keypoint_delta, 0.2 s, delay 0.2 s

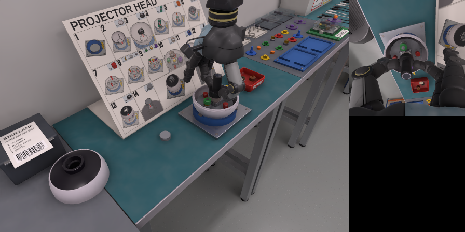R 95 360 508, 1 100 0, -47 0 88, 31, tips 0 -29 158, 30 98 175, 0 25 160, -30 98 175. Camera 439, -3 66 75, 100 4 0

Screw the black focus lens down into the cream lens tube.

R501500499466500510536500489t500505499i500500500m500492497r500500500
